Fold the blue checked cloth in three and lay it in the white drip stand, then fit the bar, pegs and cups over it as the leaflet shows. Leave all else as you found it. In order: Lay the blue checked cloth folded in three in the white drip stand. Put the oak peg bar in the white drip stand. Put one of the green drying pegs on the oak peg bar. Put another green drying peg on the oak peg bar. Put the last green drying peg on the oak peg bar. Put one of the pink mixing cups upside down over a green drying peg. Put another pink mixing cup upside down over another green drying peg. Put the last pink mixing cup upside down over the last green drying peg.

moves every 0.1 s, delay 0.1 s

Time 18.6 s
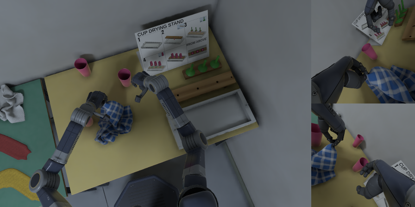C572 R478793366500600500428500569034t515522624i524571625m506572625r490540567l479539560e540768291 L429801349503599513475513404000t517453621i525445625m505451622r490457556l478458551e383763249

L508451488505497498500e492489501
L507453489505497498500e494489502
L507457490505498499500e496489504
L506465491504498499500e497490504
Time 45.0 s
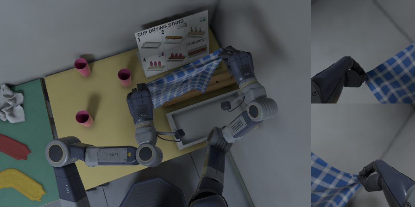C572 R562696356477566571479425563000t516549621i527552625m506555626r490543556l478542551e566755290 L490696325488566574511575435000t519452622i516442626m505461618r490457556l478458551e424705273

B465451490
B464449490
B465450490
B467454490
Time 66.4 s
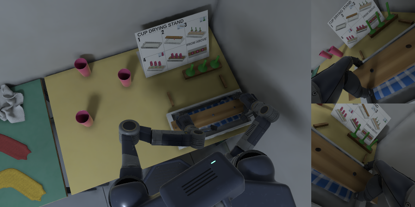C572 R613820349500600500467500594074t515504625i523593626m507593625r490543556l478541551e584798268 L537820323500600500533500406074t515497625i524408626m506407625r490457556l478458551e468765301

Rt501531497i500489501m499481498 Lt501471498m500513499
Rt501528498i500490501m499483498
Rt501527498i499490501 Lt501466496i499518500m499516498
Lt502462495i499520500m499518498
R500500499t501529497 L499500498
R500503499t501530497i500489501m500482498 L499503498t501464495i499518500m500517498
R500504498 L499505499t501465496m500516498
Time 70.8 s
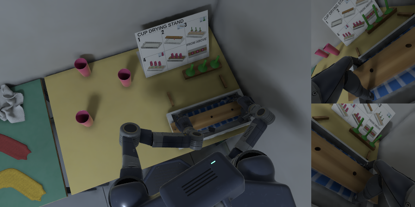C572 R613830349500600500467500594093t515493625i524602625m506600626r490541559l479539554e582799265 L537830323500600500533500406091t515506625i524400626m506400625r490458560l478460554e468768299

Rl500500502 L500499499r500501505l501501504
R500498498i500501499r500500503 Ll501501504
R500498498i500502498l500500502 L500498498
R500498498i500503498r500500502
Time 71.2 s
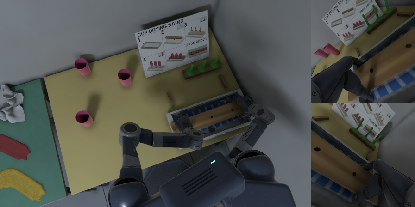C572 R613830349500600500467500594091t515493625i523599626m506600626r490541563l478539557e582799265 L537830323500600500533500406092t515507625i524400626m506400625r490460565l478461559e468768299

R500495498i501503497r500500502l501500502 L499495499
R499490498i501505496r500499501 L499490499
R499483499i500503498r500499501 L499483499
R499474500i500500501 L499475499
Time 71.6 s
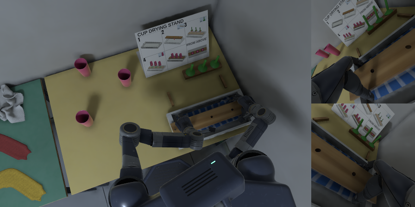C572 R613828349500600500467500594092t515493625i524601624m506600626r490541566l479539559e582798266 L537828323500600500533500406092t515507625i524400626m506400625r490460566l479461560e468768299

R499476500 L499476499e500491506
R499488499
L500497499
hold
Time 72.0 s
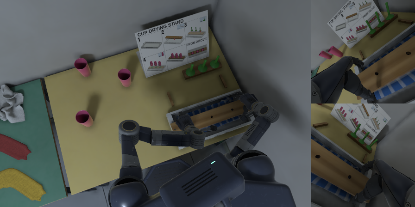C572 R613820349500600500467500594092t515493625i524601625m506600626r490540566l479539560e584798268 L537820323500600500533500406092t515507625i524400626m506400625r490460566l479461560e468765301

hold
hold
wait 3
R499483499t500508500i500492500m500493500 L499484498t500498500i500501500m500502500
R498467502500501500500t500511500i500488500m500489500 L499468498t500486502i500507501m500507500r500500498l500500498
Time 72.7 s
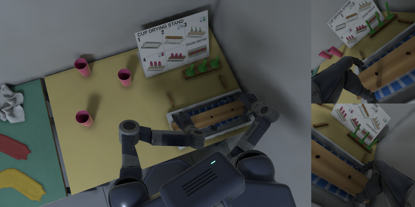C572 R613820349500600500467500594091t515494625i524600626m506600626r490540566l479539560e584798268 L537819323500600500533500406092t515507625i524400626m506400625r490460566l479461560e468765301

R493463517500503500500t500510500i500489500m500489500 L496455499t500496501i500502500m500503500r501500500l501500500e499483510
R486468534500506500500t499510500i500489500m500489500 L491449499501501500500t500486501i500507501m500508500r500500498l500499499e495478512
R481479549500509500500t499510500i500489500m500488500 L476453501501503500500t500506498i500497499m500497500r500500501l500500501
R479489556500510500500t500510500i500489500m500488500 L459463501502505501500
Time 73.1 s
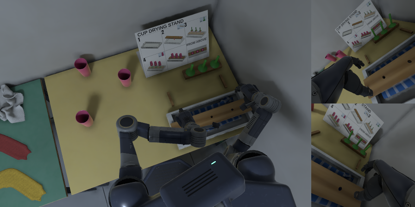C572 R609805360500600500473500596062t515508625i524584626m506585626r490540566l479539560e588796277 L535800323501600501532501405073t515495626i523406626m506407625r490460564l479461558e467759305

R477494559500511499500t500509500i500488500m500487500 L446474500502507501500e443487490
R477495559501511499500t500509500i500494500m500494500 L441482500503508501500e434487480
R478495559501511500500t500509500i500495500m500495500 L440486500503508501500e431487469
R478495558501511500500t501509498i499493499m500493498r500500499l500500499 L440487499502507501500e432486459
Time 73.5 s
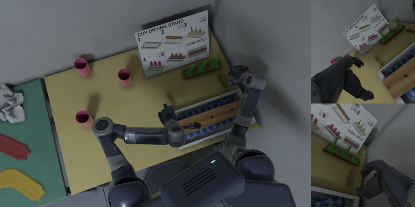C572 R600803386500600499489501599037t515520625i524572626m506572626r490540566l479539560e590790293 L511789324500600505522505402087t515504624i524402625m506402625r490460566l479461559e444753301

R479496559501511499500t500502500i500498500m500498500r499500500l500501500 L440486500502507500500e432484446
R479498558502511499500t500501500l500501500 L440486500503508500500e437483433
R481504552502510500500t500499500l500500501 L440486501503507501500e446483425
R484514543501508500500 L440487501503507501500e459483419
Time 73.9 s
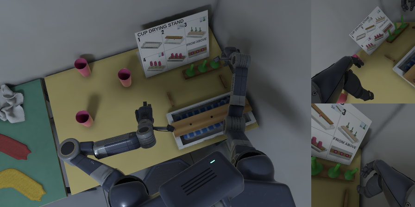C572 R591802411500600499505501600030t515524624i524569626m506569626r489540566l479540560e588778310 L486783325500600509510509401088t515504624i523402625m506402625r490460566l479461559e415746278

R491527526501505500500r501500500 L441487500503507500500e472482417
R497537510 L444487500503507500500e483482422
R501536501 L453488500503506501500e492483439
R501527499 L462490500503504501500
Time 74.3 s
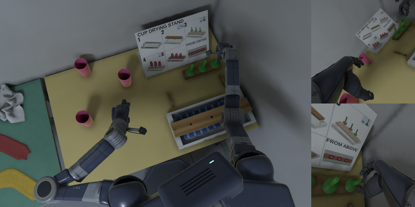C572 R587814421500600499511501599030t515525624i524569626m506570626r490540566l479539560e585770318 L461778325501599513499513401088t515504624i523402625m506402625r490460566l479461559e402738243

R501516499 L473494501502503500500
L483496500501502500500
L492498500500501500500
L497499499
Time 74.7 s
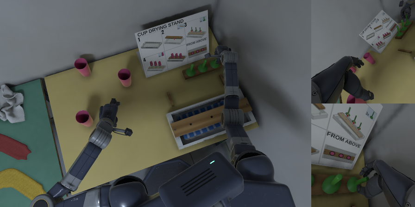C572 R587820422500600500511500599030t515525624i524569626m506570626r490540566l479539560e584770318 L450776326501599515495515401088t515504624i523402625m506402625r490460566l479461559e402734229

hold
L501499499
hold
hold
